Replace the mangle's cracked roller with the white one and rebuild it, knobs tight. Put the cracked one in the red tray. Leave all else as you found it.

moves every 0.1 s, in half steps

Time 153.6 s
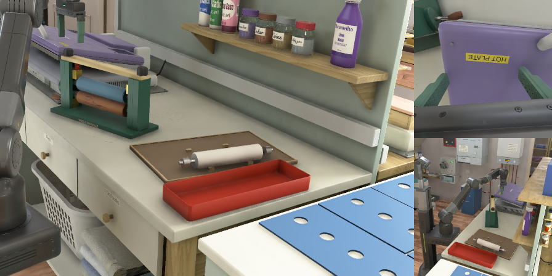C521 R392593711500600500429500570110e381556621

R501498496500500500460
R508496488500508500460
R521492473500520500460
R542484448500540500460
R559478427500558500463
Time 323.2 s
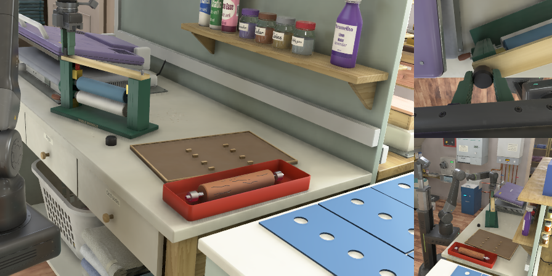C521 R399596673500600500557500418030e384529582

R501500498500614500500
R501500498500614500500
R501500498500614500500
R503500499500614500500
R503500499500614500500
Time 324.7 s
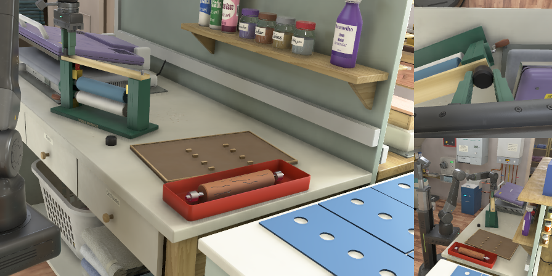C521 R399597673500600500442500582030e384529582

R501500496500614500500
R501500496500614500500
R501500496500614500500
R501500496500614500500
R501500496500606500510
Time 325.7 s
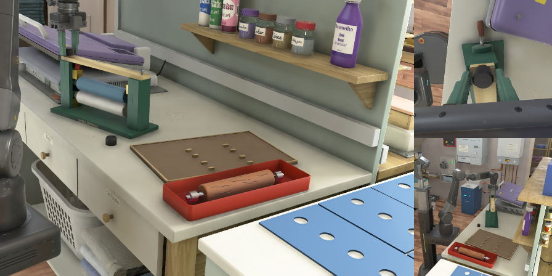C521 R400597673500600500554500584039e384529582

R501498498500412500500
R499498497500390500500
R499498497500388500500
R501500498500388500500
R501500498500388500500
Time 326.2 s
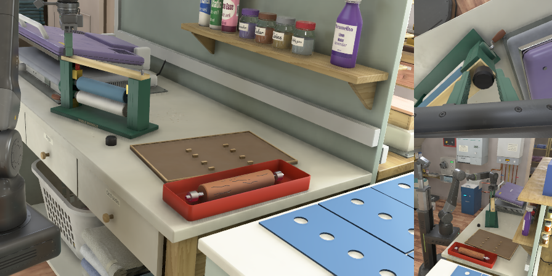C521 R399597673500600500459500591039e384529582

R501498498500386500500
R501498496500386500500
R501498496500388500500
R501498498500388500500
R501498498500388500500
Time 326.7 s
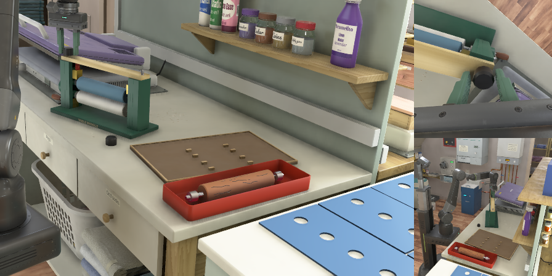C521 R399597673500600500401500511039e384529582

R501498498500388500500
R501498498500388500500
R501498498500386500500
R499498496500386500500
R499498496500388500500
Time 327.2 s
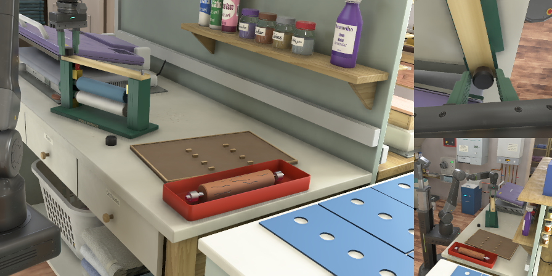C521 R399597673500600500440500420039e384529582

R501498498500388500500
R501498498500388500500
R501498498500388500500
R501498498500388500500
R501500498500386500500
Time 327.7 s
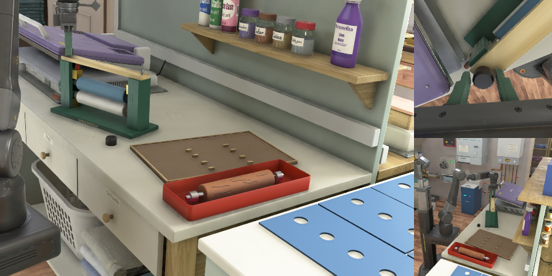C521 R399597673500600500537500407039e384530582

R501500496500386500500
R501498496500388500500
R501496498502396501500
R501498498502434501500
R501498496500474500500
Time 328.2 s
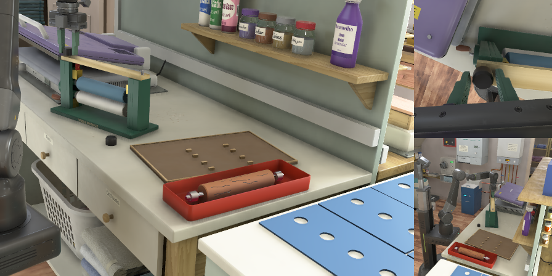C521 R399597673500600500593500464039e384529582

hold
R501498498500500500461
hold
hold
hold
hold
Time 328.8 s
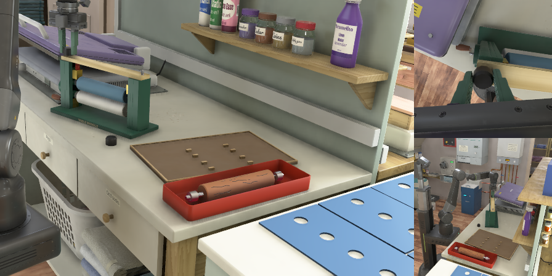C521 R399597673500600500593500464031e384529582

hold
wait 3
R501500496500548500500
R501500496500594500500
R501500498500612500500
R501500498500612500500
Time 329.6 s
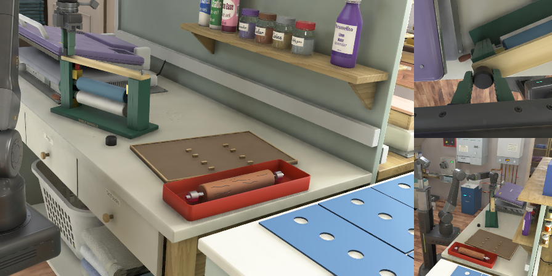C521 R399597673500600500553500415031e384529582

R501500498500614500500
R501500498500614500500
R501500498500614500500
R501500498500614500500
R501500498500614500500
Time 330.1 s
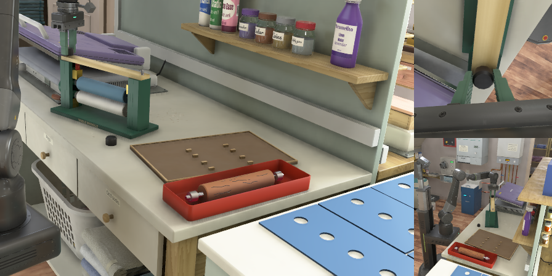C521 R399597673500600500454500411031e384529582

R501500498500614500500
R501500498500614500500
R501500498500614500500
R501500498500614500500
R501500498500614500500
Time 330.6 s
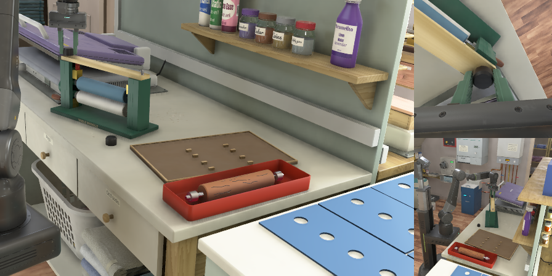C521 R399597673500600500400500496031e384529582

R501500498500614500500
R501500498500614500500
R501500498500614500500
R501500498500612500500
R501500498500612500500
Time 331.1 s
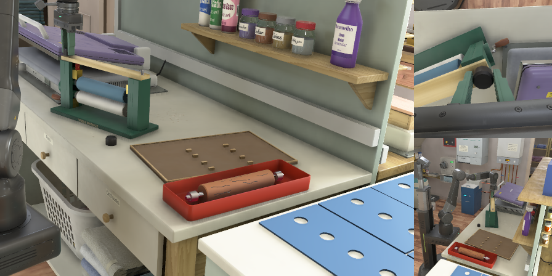C521 R399597673500600500446500584031e384529582

R501500498500614500500
R501500498500614500500
R501500498500614500500
R501500498500614500500
R501500498500606500510
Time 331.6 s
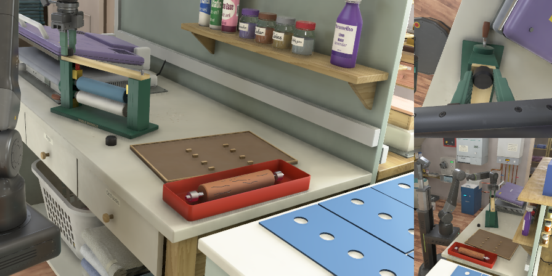C521 R399597673500600500545500589031e384529582

R501500496500568500508
R501500496500526500500
hold
R501498498500492500500
R501498498500454500500
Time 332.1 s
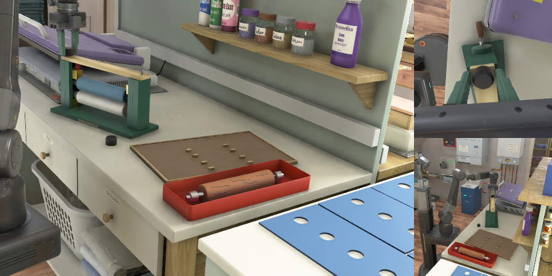C521 R399597673500600500558500582039e384529582

R501498498500412500500
R501498498500392500500
R501498498500388500500
R501498496500386500500
R501498496500386500500
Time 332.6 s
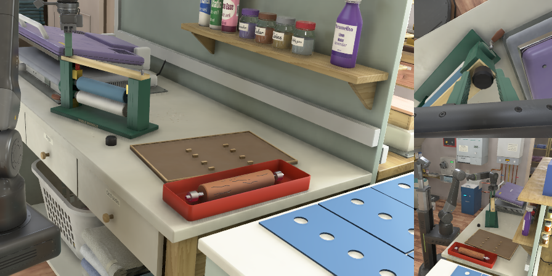C521 R399597673500600500463500593039e384529582

R501498496500388500500
R501500498500388500500
R501500498500388500500
R501498498500388500500
R501498498500388500500
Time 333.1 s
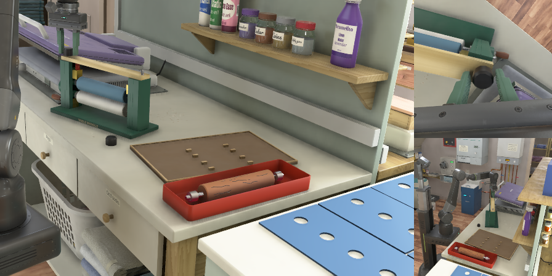C521 R399597673500600500401500516039e384529582

R501498496500386500500
R501498496500386500500
R501498498500388500500
R501498498500388500500
R501500498500388500500
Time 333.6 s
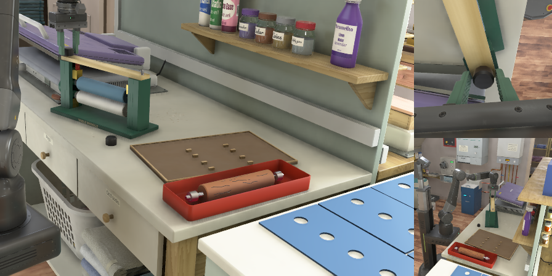C521 R399597673500600500436500423039e384529582

R499498496500388500500
R499498496500388500500
R501498498500386500500
R501500498500386500500
R501500498500388500500
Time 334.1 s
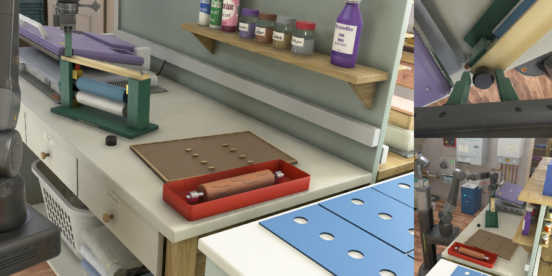C521 R399597673500600500534500406039e384530582

R501498496502388501500
R501498496502388501500
R501498496500394500500
R501498498500432500500
hold
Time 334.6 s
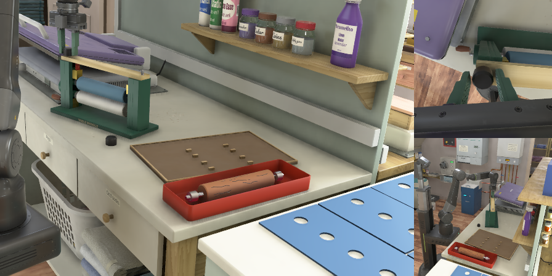C521 R399597673500600500592500460039e384529582

hold
R501498498500500500461
hold
hold
hold
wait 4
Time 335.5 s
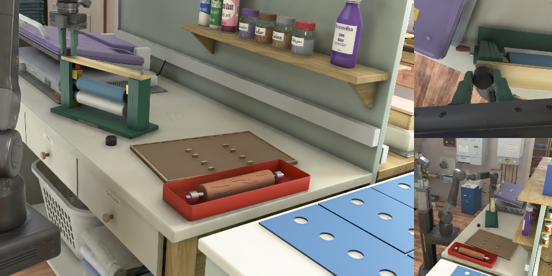C521 R399597673500600500592500460030e384530582

R501498496500548500500
R501500496500594500500
R501500496500612500500
R499500496500612500500
R499500497500614500500
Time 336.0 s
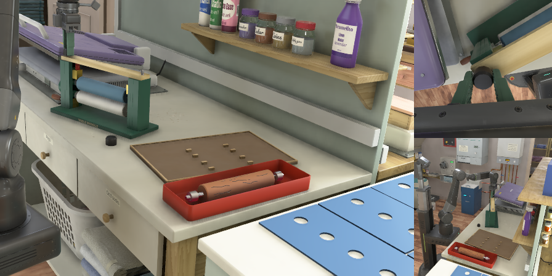C521 R399597673500600500540500409030e384529582

R499500497500614500500
R499500497500614500500
R501500498500614500500
R501500498500614500500
R501500498501614498500
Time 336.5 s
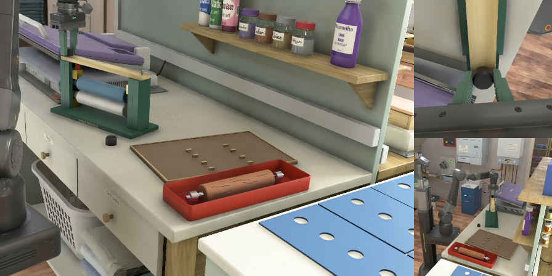C521 R399597673500600500441500419030e384529582

R501500498501614498500
R501500498500614500500
R501500498500614500500
R501500498501614498500
R501500498500614500500
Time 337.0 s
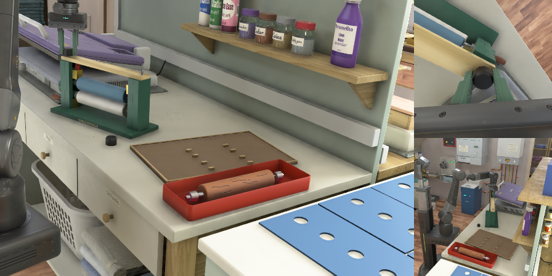C521 R399597673500600500401500511030e384529582

R501500498500614500500
R501500498500614500500
R503500499500614500500
R503500499500612500500
R503500499500612500500
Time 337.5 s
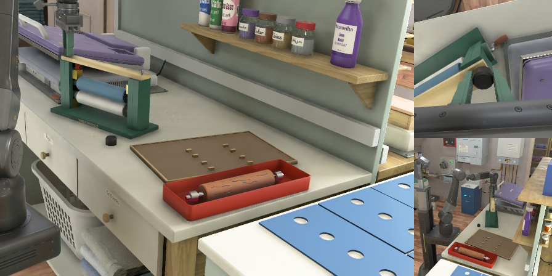C521 R399597673500600500459500591030e384529582

R503500499500614500500
R503500499500614500500
R503500499500614500500
R503500497500606500510
R501500496500568500509
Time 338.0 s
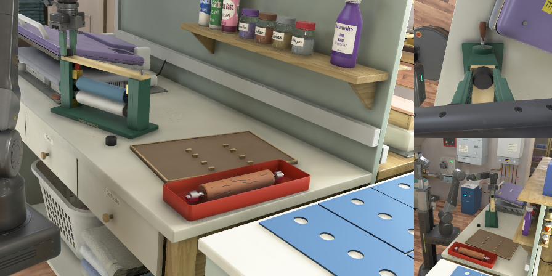C521 R399597673500600500557500582030e384529582

R501500496500526500500
hold
hold
R501498498
R501498498500492500500
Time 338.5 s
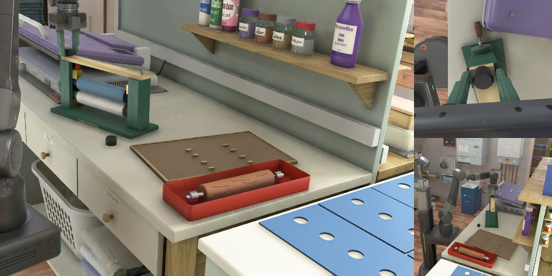C521 R399597673500600500565500576040e384529582

R501498498500454500500
R501498498500412500500
R501498498500392500500
R501498496500388500500
R501498496500388500500
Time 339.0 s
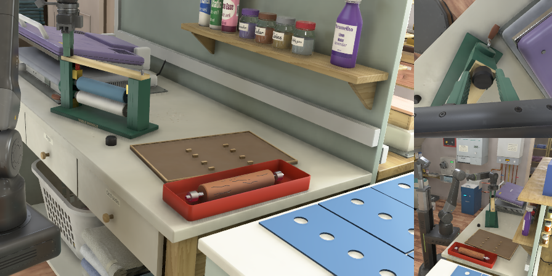C521 R399597673500600500488500599039e384529582

R501498496500388500500
R501498498500388500500
R501498498500388500500
R501498498500388500500
R501500496500388500500
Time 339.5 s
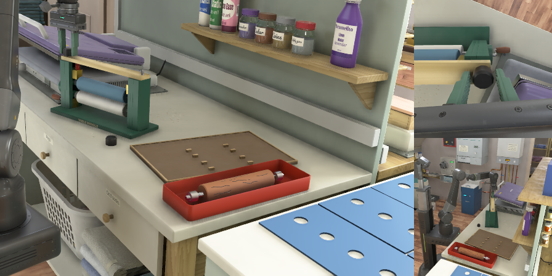C521 R399597673500600500409500540039e384529582

R501500496500388500500
R501498498500388500500
R499498497500388500500
R499498497500388500500
R501498498500386500500
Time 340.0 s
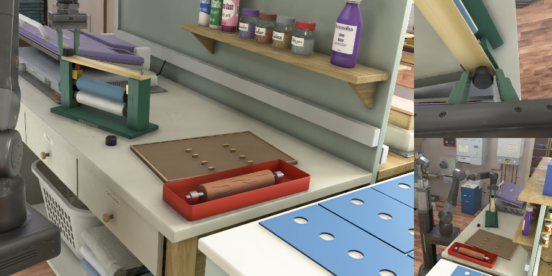C521 R399597673500600500418500442039e384529582

R501498498500386500500
R501500496501388498500
R501498496501388498500
R501498498500388500500
R501498498500388500500
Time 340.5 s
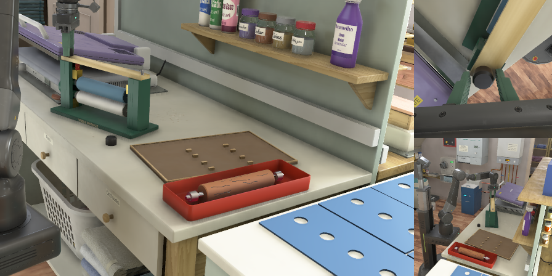C521 R399597673500600500508500400039e384529582

R501500498500388500500
R501498496500388500500
R501498496500388500500
R501498496500396500500
R501498498500434500500
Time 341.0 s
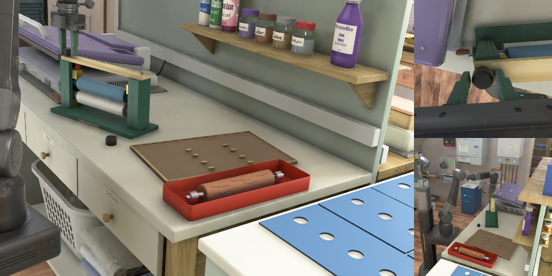C521 R399597673500600500587500451039e384529582

R501498498500474500500
hold
R499500497500500500461
hold
hold
